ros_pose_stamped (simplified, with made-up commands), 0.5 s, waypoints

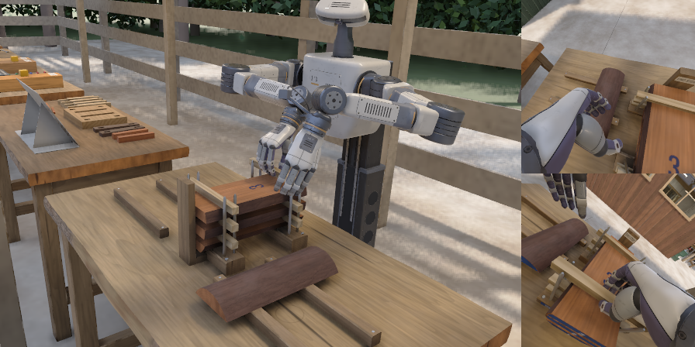R 491 196 204, 5 5 -100, 100 7 6, 15, tips 15 32 124, 21 62 125, 4 62 125, -13 61 122, -27 60 109. L 602 359 258, 2 -50 -86, -74 -59 33, 60, tips 15 -9 124, 21 -84 126, 4 -84 125, -13 -85 122, -28 -87 109. Base. Camera 1320 1205 688, -57 -74 -35, -80 60 3
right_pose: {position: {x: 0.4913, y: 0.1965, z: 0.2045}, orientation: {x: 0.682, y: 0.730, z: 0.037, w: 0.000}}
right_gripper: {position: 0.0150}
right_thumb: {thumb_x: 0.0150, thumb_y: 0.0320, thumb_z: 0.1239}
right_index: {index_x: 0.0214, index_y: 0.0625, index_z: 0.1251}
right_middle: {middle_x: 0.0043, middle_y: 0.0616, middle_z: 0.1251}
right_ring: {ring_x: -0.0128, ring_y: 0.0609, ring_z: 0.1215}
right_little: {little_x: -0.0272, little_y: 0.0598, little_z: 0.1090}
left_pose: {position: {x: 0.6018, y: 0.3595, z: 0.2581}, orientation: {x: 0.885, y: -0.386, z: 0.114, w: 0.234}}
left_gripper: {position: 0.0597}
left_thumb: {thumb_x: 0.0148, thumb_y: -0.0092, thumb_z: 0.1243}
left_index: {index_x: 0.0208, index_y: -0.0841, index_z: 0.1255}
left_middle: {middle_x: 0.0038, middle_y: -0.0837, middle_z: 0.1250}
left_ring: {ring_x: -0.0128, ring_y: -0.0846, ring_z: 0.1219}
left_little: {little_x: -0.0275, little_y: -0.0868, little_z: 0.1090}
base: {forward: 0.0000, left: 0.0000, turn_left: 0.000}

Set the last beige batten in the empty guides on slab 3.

right_pose: {position: {x: 0.4913, y: 0.1963, z: 0.1825}, orientation: {x: 0.682, y: 0.730, z: 0.038, w: 0.001}}
right_gripper: {position: 0.0137}
right_thumb: {thumb_x: 0.0150, thumb_y: 0.0308, thumb_z: 0.1239}
right_index: {index_x: 0.0212, index_y: 0.0635, index_z: 0.1250}
right_middle: {middle_x: 0.0043, middle_y: 0.0626, middle_z: 0.1252}
right_ring: {ring_x: -0.0128, ring_y: 0.0618, ring_z: 0.1215}
right_little: {little_x: -0.0272, little_y: 0.0608, little_z: 0.1090}
left_pose: {position: {x: 0.6017, y: 0.3594, z: 0.2578}, orientation: {x: 0.885, y: -0.386, z: 0.114, w: 0.234}}
left_gripper: {position: 0.0593}
left_thumb: {thumb_x: 0.0149, thumb_y: -0.0091, thumb_z: 0.1242}
left_index: {index_x: 0.0207, index_y: -0.0840, index_z: 0.1256}
left_middle: {middle_x: 0.0039, middle_y: -0.0834, middle_z: 0.1249}
left_ring: {ring_x: -0.0128, ring_y: -0.0848, ring_z: 0.1219}
left_little: {little_x: -0.0279, little_y: -0.0862, little_z: 0.1096}
base: {forward: 0.0000, left: -0.0001, turn_left: 0.000}
